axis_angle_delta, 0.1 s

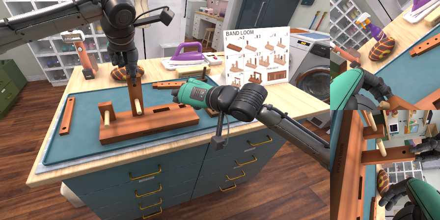R 534 -107 117, 72 -9 -69, 34 91 24, 31, tips 15 24 124, 24 70 126, 7 70 125, -10 40 66, -21 39 59. L 568 67 199, 0 0 -100, -98 -22 0, 13, tips 16 -30 124, 26 -58 125, 6 -58 126, -10 -43 56, -22 -42 51. Base. Head -4 33. Camera 144 -6 415, 76 -6 -65, -7 -100 1

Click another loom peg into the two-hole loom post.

right position: 1.7 -2.8 0.1; rotation: 0.42 0.72 -0.56 13.5; gripper: 3.1; thumb: 0.0 -0.1 0.0; index: 0.0 0.0 0.0; middle: 0.0 0.0 0.0; ring: 0.0 0.0 0.0; little: 0.0 0.0 0.0
left position: 0.0 0.0 -0.2; rotation: -0.20 0.98 -0.10 0.2; gripper: 0.0; thumb: 0.3 -4.2 -2.1; index: -0.7 2.1 -1.0; middle: -0.1 2.4 -1.4; ring: 0.0 0.0 0.0; little: 0.1 0.0 0.0
base: 0.0 0.0 0.0
